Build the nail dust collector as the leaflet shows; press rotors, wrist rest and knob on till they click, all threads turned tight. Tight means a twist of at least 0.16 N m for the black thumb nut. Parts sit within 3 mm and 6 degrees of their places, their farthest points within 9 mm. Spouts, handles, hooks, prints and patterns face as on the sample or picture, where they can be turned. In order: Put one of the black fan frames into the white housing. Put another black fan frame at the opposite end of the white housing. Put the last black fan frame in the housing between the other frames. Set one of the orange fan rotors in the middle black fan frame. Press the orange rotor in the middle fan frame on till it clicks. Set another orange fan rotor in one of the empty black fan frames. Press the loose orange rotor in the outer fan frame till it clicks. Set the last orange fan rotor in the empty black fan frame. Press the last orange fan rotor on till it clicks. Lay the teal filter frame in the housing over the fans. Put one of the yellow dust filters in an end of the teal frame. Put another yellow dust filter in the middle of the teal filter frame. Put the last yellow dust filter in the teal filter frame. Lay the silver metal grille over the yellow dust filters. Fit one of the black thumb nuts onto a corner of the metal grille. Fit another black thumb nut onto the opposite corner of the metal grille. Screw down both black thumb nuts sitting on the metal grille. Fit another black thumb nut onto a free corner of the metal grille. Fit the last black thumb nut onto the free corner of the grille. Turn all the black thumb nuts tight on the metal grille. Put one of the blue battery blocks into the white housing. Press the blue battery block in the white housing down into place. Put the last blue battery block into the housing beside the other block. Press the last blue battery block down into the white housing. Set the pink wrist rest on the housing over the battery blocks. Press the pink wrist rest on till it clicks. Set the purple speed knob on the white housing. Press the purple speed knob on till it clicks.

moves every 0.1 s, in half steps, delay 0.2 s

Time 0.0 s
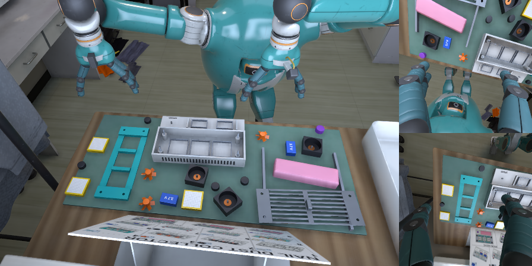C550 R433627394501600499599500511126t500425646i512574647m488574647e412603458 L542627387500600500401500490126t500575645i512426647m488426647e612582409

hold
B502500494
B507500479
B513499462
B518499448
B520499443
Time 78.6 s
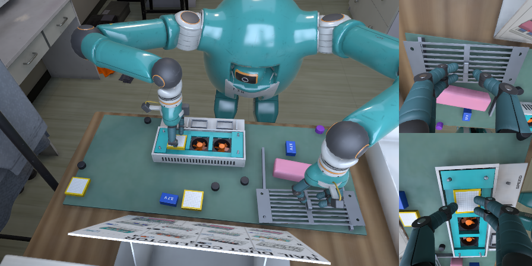C550 R476663381500600499511501599025t500479644i512522646m488522646e417611426 L564666331500600500400500506026t500522645i512479647m488479647e623606378

Rt500502500i500498500m500498500
Rt500496502i500502501m500502501
R500506500
R500510500
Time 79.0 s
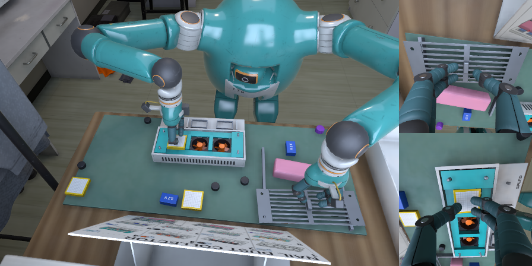C550 R476663381500600499511501599019t500482644i512519646m488519646e417611426 L564666331500600500400500506026t500522645i512479647m488479647e623606378

R500508500
R500506500
hold
R501502501t500499500
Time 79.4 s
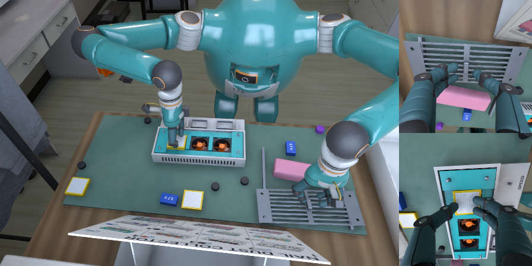C550 R476665381500600499511501599026t500478645i512521646m488521646e417611426 L564666331500600500400500506026t500522645i512479647m488479647e623606378

R501502504
R501504504t500499500
hold
R501502501
R501496501
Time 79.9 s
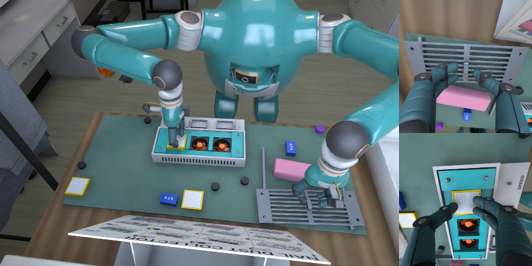C550 R476665381500600499511501599027t500477645i512521646m488521646e416611426 L564666331500600500400500506026t500522645i512479647m488479647e623606378

R501490501
R500486500
R500488500
hold
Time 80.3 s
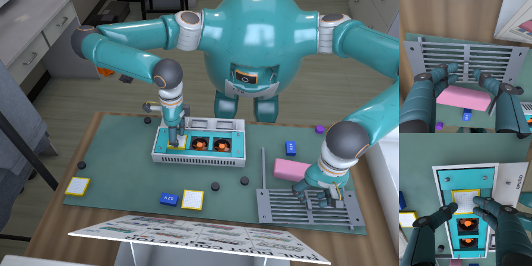C550 R476664382500600499511501599027t500477645i512521646m488521646e417611426 L564666331500600500400500506026t500522645i512479647m488479647e623606378

hold
hold
Rt500491500i500509500m500509500
R499500501t500483500i500517500m500517500
hold
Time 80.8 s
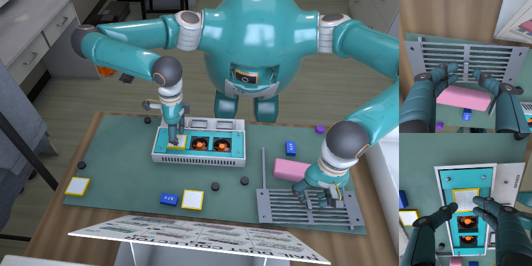C550 R476663382500600499511501599030t500476645i512523646m488523646e417610426 L564666331500600500400500506026t500522645i512479647m488479647e623606378

Ri500510500m500510500
hold
hold
hold
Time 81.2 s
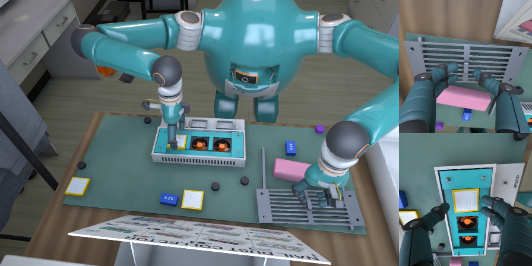C550 R476663382500600499511501599060t500460645i512538646m488538646e417610426 L564666331500600500400500506026t500522645i512479647m488479647e623606378

R501500501
hold
R500500503
hold
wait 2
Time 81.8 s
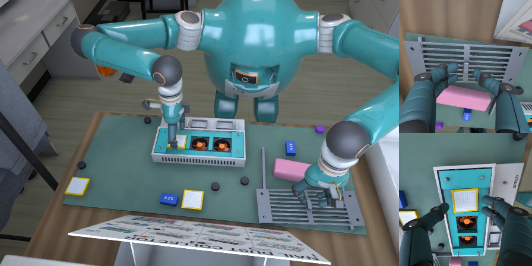C550 R476663382500600499511501599060t500460645i512538646m488538646e416610427 L564666331500600500400500506026t500522645i512479647m488479647e623606378

Rt500508500i500492500m500492500
R500500497t500512500i500488500m500488500
R500502497t500512500i500488500m500488500
R500502497t500511500i500489500m500489500
R500504497t500505499i500496499m500496499
Rt500502500i500498500m500498500
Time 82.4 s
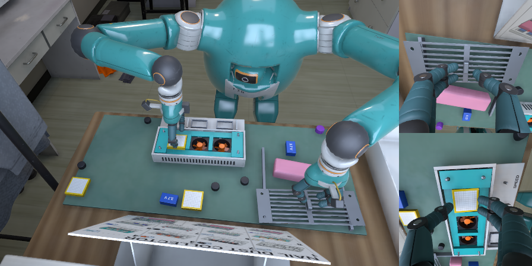C550 R476663382500600499511501599038t500472645i512527647m488527647e417611426 L564666331500600500400500506026t500522645i512479647m488479647e623606378

R499502499t500504499i500497499m500497499
Rt500510497i500492498m500492498
Rt500501500i500499500m500499500
Rt500506498i500495499m500495499
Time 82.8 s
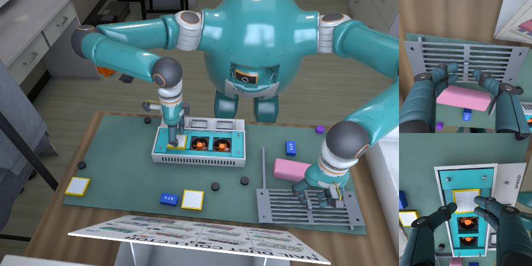C550 R476663381500600499511501599028t500477645i512523646m488523646e417611426 L564666331500600500400500506026t500522645i512479647m488479647e623606378

Rt500496502i500502502m500502502
hold
hold
R501506499i500501500m500501500
R501510499
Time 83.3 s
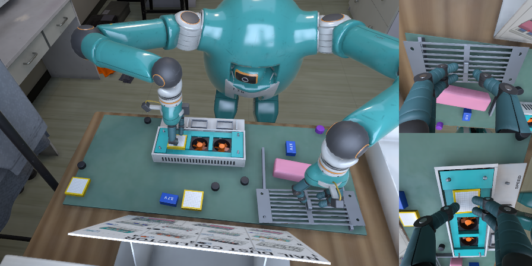C550 R476663381500600499511501599025t500479645i512521647m488521647e417611426 L564666331500600500400500506026t500522645i512479647m488479647e623606378

R500508500
R500506500
hold
R500502503
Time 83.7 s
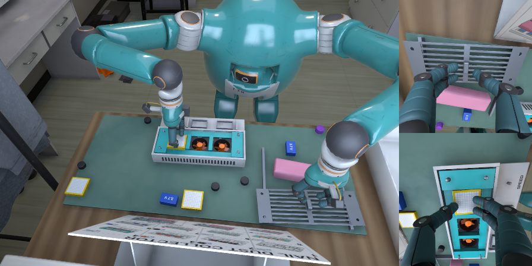C550 R476665381500600499511501599026t500478645i512521647m488521647e417611426 L564666331500600500400500506026t500522645i512479647m488479647e623606378

hold
R500502503
hold
hold
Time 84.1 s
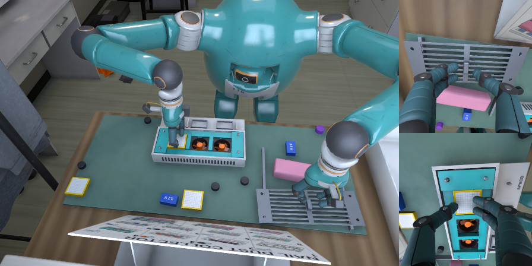C550 R476665382500600499511501599026t500478645i512521647m488521647e416611426 L564666331500600500400500506026t500522645i512479647m488479647e623606378

R500492500
R500486500
R500486500
R500490500
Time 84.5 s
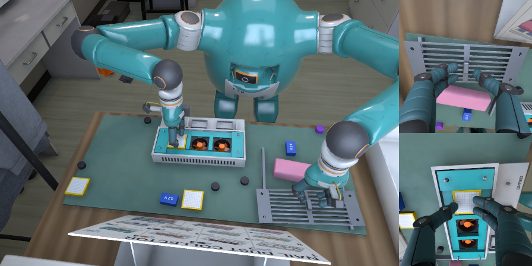C550 R476664382500600499511501599026t500478645i512521647m488521647e416611426 L564666331500600500400500506026t500522645i512479647m488479647e623606378

R500494500
hold
hold
hold
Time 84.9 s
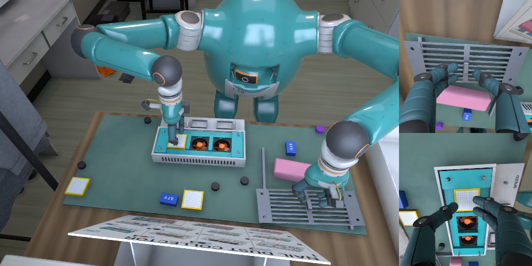C550 R476662382500600499511501599026t500478645i512521647m488521647e416611426 L564666331500600500400500506026t500522645i512479647m488479647e623606378

Rt500491500i500508500m500509500
Rt500483500i500517500m500517500
R501500501t500484500i500516500m500516500
hold
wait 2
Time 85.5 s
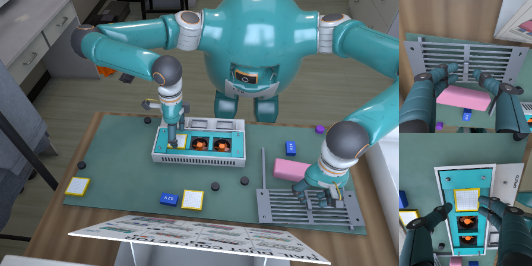C550 R476662382500600499511501599056t500462646i512536647m488536647e416611426 L564666331500600500400500506026t500522645i512479647m488479647e623606378

hold
R499500501
R500500503
hold
hold
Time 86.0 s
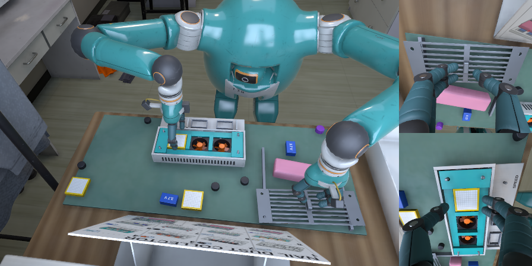C550 R476662382500600499511501599061t500460646i512538647m488538647e416610427 L564666331500600500400500506026t500522645i512479647m488479647e623606378

hold
R490490495t500494500i500506500m500506500
R475482488500502500500
R450482478
R426488467
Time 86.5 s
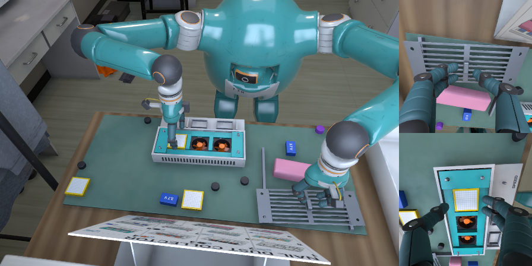C550 R475661382500600499511501599066t500458646i512541647m488541647e416610428 L564666331500600500400500506026t500522645i512479647m488479647e623606378

R413494458501502499500
R407498455
R406500456500502500500
R406498456499502501500e497498508
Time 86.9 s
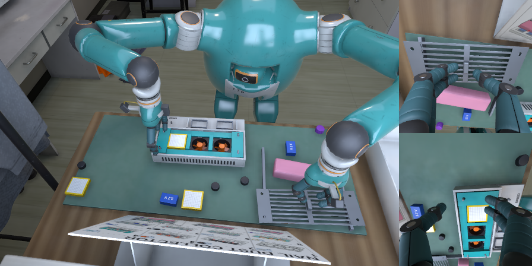C550 R458659374501600500512500599072t500455646i512544647m488544647e413610433 L564666331500600500400500506026t500522645i512479647m488479647e623606378

R406498456499502501500e500500500
R407498455499502501500e503502492
R407500455500502500500
R407500455
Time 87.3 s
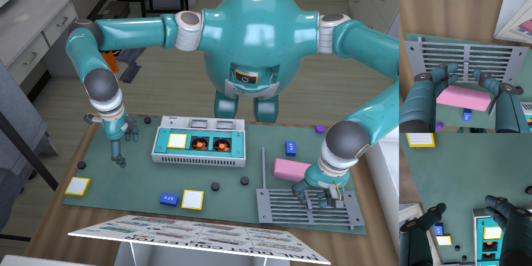C550 R437658364501600499514500599072t500455646i512544647m488544647e413611433 L564666331500600500400500506026t500522645i512479647m488479647e623606378

R407504455499502501500
R409508456
R422522463499502501500
R442534472
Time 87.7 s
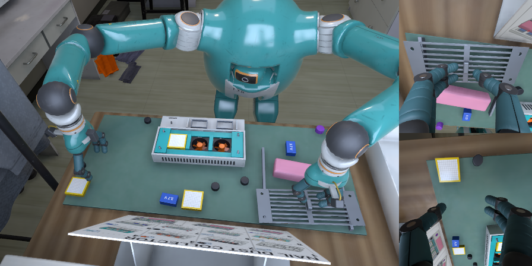C550 R416659354502600499515500599072t500455646i512544647m488544647e416613427 L564666331500600500400500506026t500522645i512479647m488479647e623606378

R468536483
R488530492
R497518497
hold
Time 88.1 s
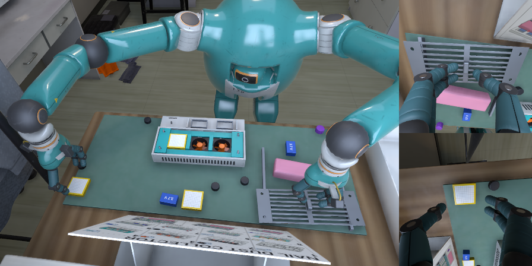C550 R405665349501600499516501599072t500455646i512544647m488544647e418617422 L564666331500600500400500506026t500522645i512479647m488479647e623606378

R503500500500502500500
hold
hold
R499510501t500504500i500496500m500496500
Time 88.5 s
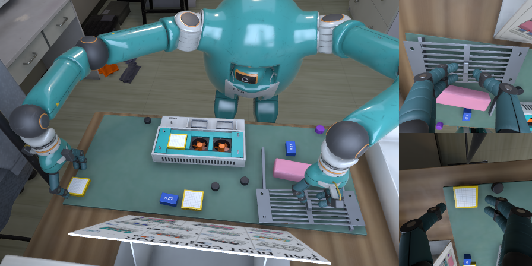C550 R405667349501600499517501599072t500455646i512544647m488544647e418617422 L564666331500600500400500506026t500522645i512479647m488479647e623606378

R497520503t500505500i500495500m500495500
R497532503t500505500i500495500m500495500
R499538501500500503500t500505500i500495500m500495500
R500532500t500505500i500495500m500495500
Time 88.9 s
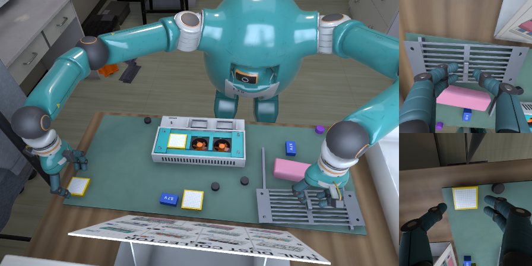C550 R405670350501600499517501599065t500458646i512541647m488541647e417618423 L564666331500600500400500506026t500522645i512479647m488479647e623606378

R500520500t500505500i500495500m500495500
R500510500t500505500i500495500m500495500
Rt500505500i500495500m500495500
R500502500t500501500i500495500m500495500
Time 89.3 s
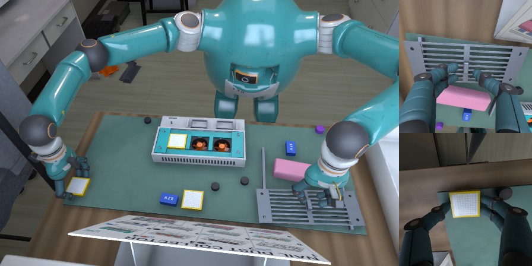C550 R404676350500600499517501599055t500464646i512535647m488536647e417620423 L564666331500600500400500506026t500522645i512479647m488479647e623606378

Rt500504499i500497499m500497499
Rt500511498i500492499m500492499
Rt500519495i500487497m500487497
Rt500519495i500486497m500486497
Rt500519495i500484497m500484497
R500498500
R501486499
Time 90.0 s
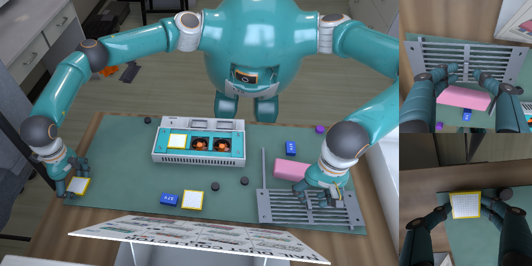C550 R404676350500600499517501599050t500467645i512534646m488534646e417620423 L564666331500600500400500506026t500522645i512479647m488479647e623606378

R506470500
R528454510
R551448521
R574458527500498500500
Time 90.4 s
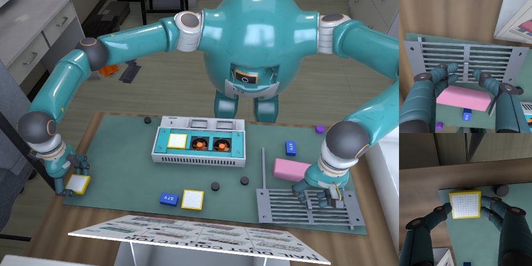C550 R407670350500600499517501599049t500467645i512533646m488534646e416618425 L564666331500600500400500506026t500522645i512479647m488479647e623606378

R589474532500498500500e489478526
R595484535e490482525
R595486535500498500500e495484515
R596488534
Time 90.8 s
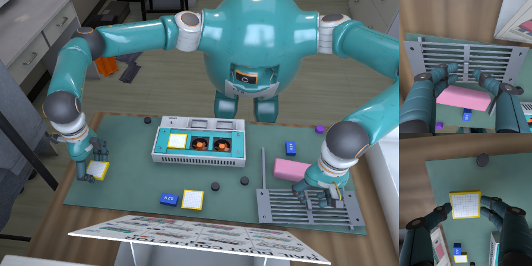C550 R426663357499600498516502599049t500467645i512533646m488534646e414613431 L564666331500600500400500506026t500522645i512479647m488479647e623606378

R596488534
R596488534501498499500
R596486534
R595486533
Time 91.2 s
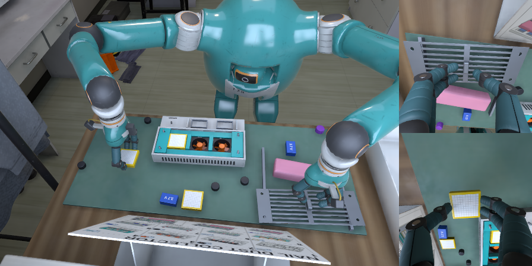C550 R447660365499600498514502599049t500467645i512533646m488534646e414611431 L564666331500600500400500506026t500522645i512479647m488479647e623606378

R595488533499498499500
R596488534
R596488534501498499500
R595490533501498499500e532488458
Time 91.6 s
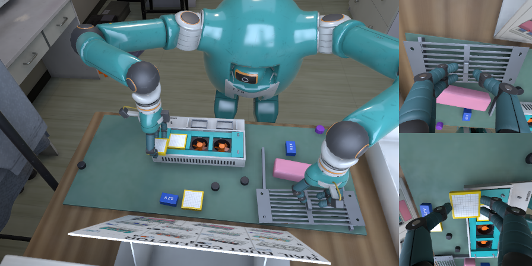C550 R469658372500600498513502599049t500467645i512533646m488534646e417610425 L564666331500600500400500506026t500522645i512479647m488479647e623606378

R592496532500498500500
R579512528500498500500
R561526523
R535532511
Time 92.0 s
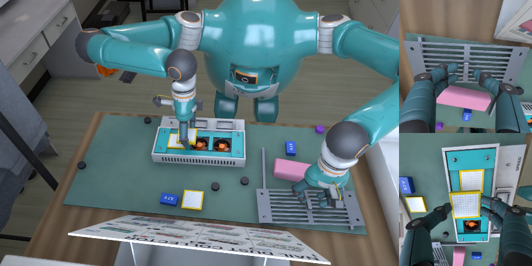C550 R489657379499600498512502599049t500467645i512533646m488534646e425609416 L564666331500600500400500506026t500522645i512479647m488479647e623606378

R511528503
R501518501
R500506500
hold
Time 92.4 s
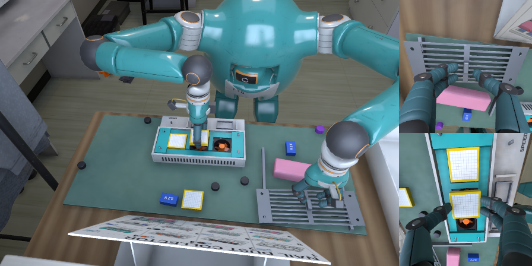C550 R493663381500600498512502599049t500467645i512533646m488534646e426611413 L564666331500600500400500506026t500522645i512479647m488479647e623606378

hold
R499504499500500497500
R499510496
R499514499501502499500
R500514500
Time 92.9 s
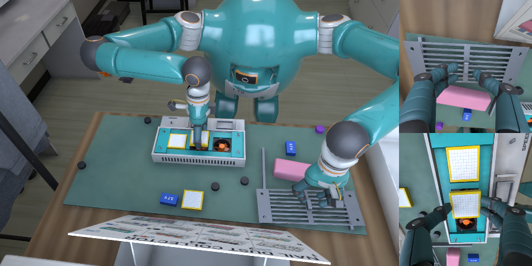C550 R493664381501600498512501599049t500467645i512533646m488534646e426612413 L564666331500600500400500506026t500522645i512479647m488479647e623606378

R500514500
R500514500
R500510500
hold
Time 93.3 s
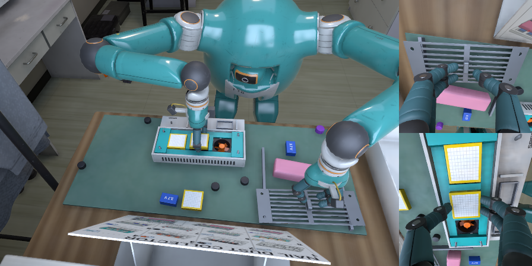C550 R493667381501600499512501599049t500467645i512533646m488534646e426614413 L564666331500600500400500506026t500522645i512479647m488479647e623606378

hold
R500502500t500509498i500492499m500492499
R500500500t500499500i500499500m500499500
Rt500499500i500502500m500502500
Rt500498500i500503500m500503500
R500498500t500498500i500504500m500504500
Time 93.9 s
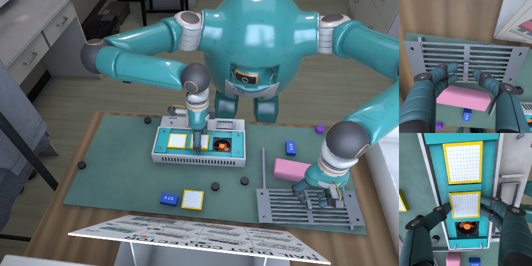C550 R493667380501600499512500599052t500465645i512534646m488534646e426614413 L564666331500600500400500506026t500522645i512479647m488479647e623606378

Rt500495500i500505500m500505500
R500494500m500503500
R500488500t500497500i500502500
R500480500
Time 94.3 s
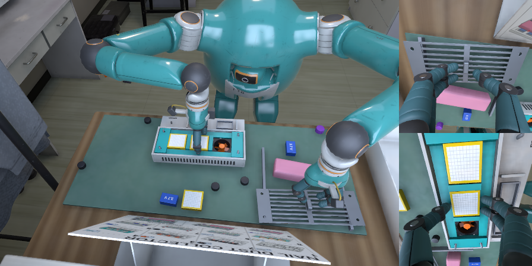C550 R493667381501600499512501599060t500461645i512538646m488538646e426614413 L564666331500600500400500506026t500522645i512479647m488479647e623606378

R500478500
R500484500
hold
hold
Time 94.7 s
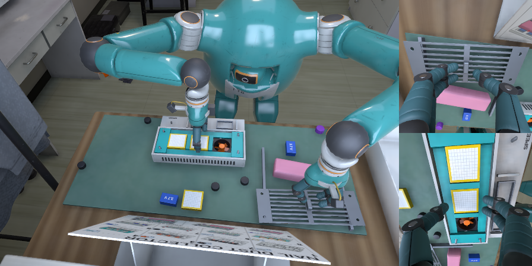C550 R493663381501600499512501599062t500460645i512539646m488539646e426612413 L564666331500600500400500506026t500522645i512479647m488479647e623606378

hold
R498500486t500501500i500499500m500499500
R496498466
R494494440
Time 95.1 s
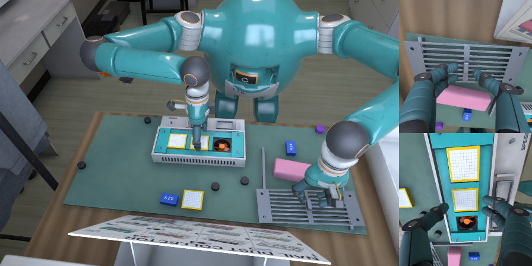C550 R493663379501600499513501599062t500460645i512539646m488539646e426612413 L564666331500600500400500506026t500522645i512479647m488479647e623606378

R491492419e525500474
R490490406e535496468
R489490399500502500500
R488494398
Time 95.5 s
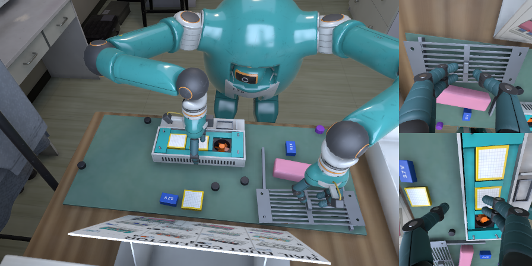C550 R491661363501600500512500599061t500460645i512539646m488538646e432612407 L564666331500600500400500506026t500522645i512479647m488479647e623606378

R487498400
R490514415
R493528433499502501500
R497532462
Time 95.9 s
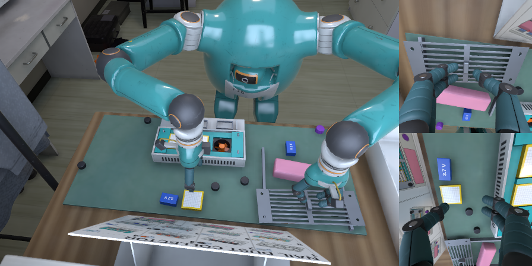C550 R488661342501600500513500599061t500460645i512539646m488538646e442614399 L564666331500600500400500506026t500522645i512479647m488479647e623606378

R499528487
R499518499
hold
hold
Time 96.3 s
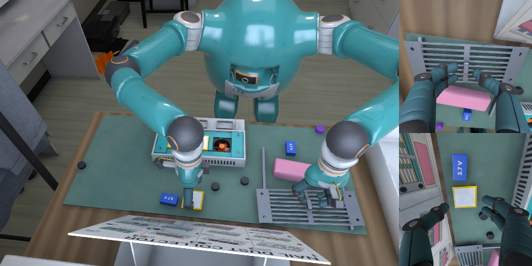C550 R488667337501600500514500599061t500460645i512539646m488538646e445617397 L564666331500600500400500506026t500522645i512479647m488479647e623606378

hold
R499506501
R499516501499500501500
R499522501
R500522500
